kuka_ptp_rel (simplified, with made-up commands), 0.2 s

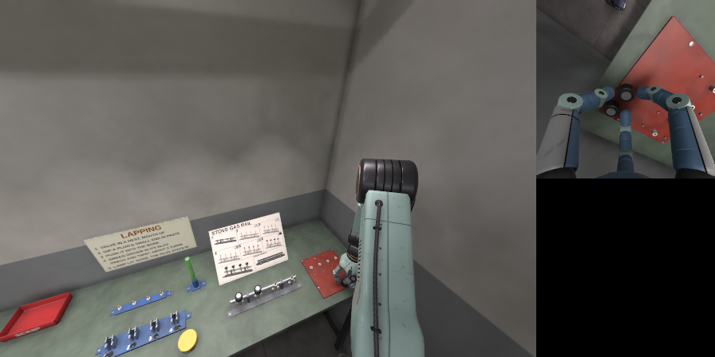R joints 63 42 115 18 21 -67, 174 -400 43, 0 0 -100, 98 -22 0, 37, tips 0 -27 146, 23 13 146, -23 13 147. Torso joints 288. Base. Camera 41 152 800, 67 -56 -49, -64 -77 0

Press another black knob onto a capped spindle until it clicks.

PTP_REL {A1 -0.24, A2 1.67, A3 -0.46, A4 1.05, A5 -1.21, A6 -0.89}
